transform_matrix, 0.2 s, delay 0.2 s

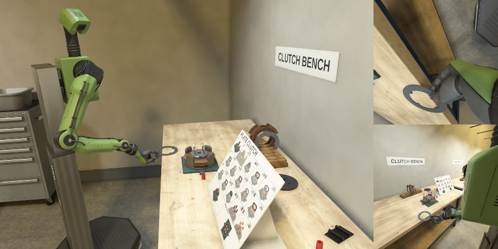R 351 -252 2, 100 1 1, 1 0 -100, 0, tips 15 42 124, 22 54 125, 7 54 125, -10 40 63. Base. Camera -281 -1542 646, 52 79 -32, 83 -56 -5
matrix: 0.008 0.008 1.000 0.351 -1.000 0.001 0.008 -0.252 -0.001 -1.000 0.008 0.002; gripper: 0.000; thumb: 0.015 0.042 0.124; index: 0.022 0.054 0.125; middle: 0.007 0.054 0.125; ring: -0.010 0.040 0.063
base: 0.000 0.000 0.000

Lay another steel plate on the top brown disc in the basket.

matrix: 0.017 0.005 1.000 0.351 -1.000 0.001 0.017 -0.253 -0.001 -1.000 0.005 0.020; thumb: 0.019 0.071 0.110; index: 0.020 0.039 0.119; middle: 0.005 0.042 0.118; ring: -0.010 0.040 0.059
